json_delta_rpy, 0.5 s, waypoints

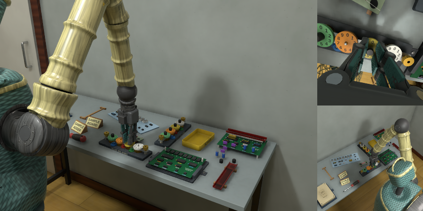R 524 -236 62, 1 0 -100, -13 -99 0, 19. Base. Camera -483 -908 715, 82 43 -38, 46 -89 0

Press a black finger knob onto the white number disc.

{"arm": {"position": {"x": 6.8, "y": -38.3, "z": 30.4}, "grip": 0.31}, "base": {"forward": -0.1, "left": 0.0, "turn_left": 0.0}}
